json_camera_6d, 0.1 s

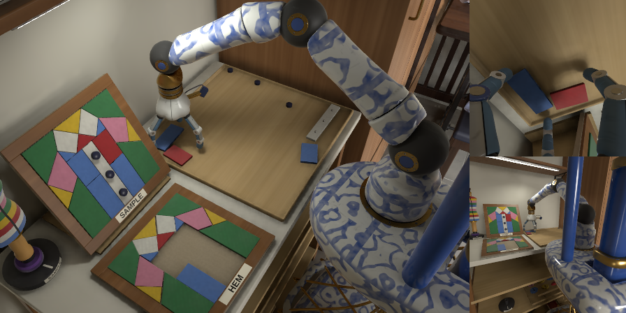R -157 -58 1158, 1 68 73, 3 73 -68, 123, tips 0 -70 146, 60 35 146, -60 35 146. Base. Camera 845, -1 -68 -73
{"arm": {"position": [-0.157, -0.058, 1.158], "rotation": [1.000, -0.022, 0.013, 0.025, 0.734, -0.679], "gripper": 0.123, "thumb": [0.000, -0.070, 0.146], "index": [0.060, 0.035, 0.146], "middle": [-0.060, 0.035, 0.146]}, "base": [0.000, 0.000, 0.000]}

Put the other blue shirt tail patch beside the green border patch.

{"arm": {"position": [-0.160, -0.068, 1.157], "rotation": [0.999, 0.035, -0.041, -0.054, 0.727, -0.684], "gripper": 0.110, "thumb": [0.000, -0.062, 0.146], "index": [0.052, 0.030, 0.146], "middle": [-0.052, 0.030, 0.146]}, "base": [0.000, 0.000, 0.000]}
